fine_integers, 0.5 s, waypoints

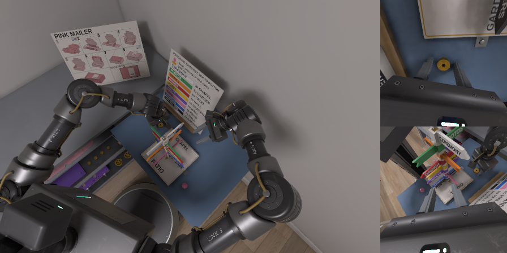R 512 -190 247, -43 56 -71, 79 61 0, 39. L 571 50 14, 0 0 -100, -79 61 0, 50. Base. Camera 264 -249 961, 36 14 -92, 40 -91 2
51221,-19012,24656,-10546,-21563,-4389,3900,57085,5000,1369,13907,-28157,44,4995,0,0,0

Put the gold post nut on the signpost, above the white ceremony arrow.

51209,-19011,24658,-10546,-21562,-4388,3900,57094,4995,1365,13913,-28163,53,26,3,0,5
